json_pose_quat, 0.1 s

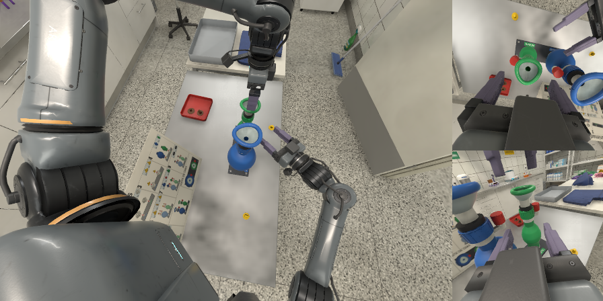R 509 152 967, 6 99 -14, 100 -6 0, 66. L 516 275 1078, 0 0 -100, -76 -65 0, 94. Base. Head 49 67. Camera 198 43 1507, 25 29 -92, 76 -65 0
{"right": {"position": [0.509, 0.152, 0.967], "rotation": [0.450, -0.550, -0.517, -0.477], "gripper": 0.066}, "left": {"position": [0.516, 0.275, 1.078], "rotation": [0.001, -0.910, 0.415, 0.000], "gripper": 0.094}, "base": [0.000, 0.000, 0.000], "head": [0.859, 1.175]}

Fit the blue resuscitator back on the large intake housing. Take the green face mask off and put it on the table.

{"right": {"position": [0.511, 0.153, 0.966]}, "left": {"position": [0.516, 0.276, 1.078]}, "head": [0.857, 1.175]}
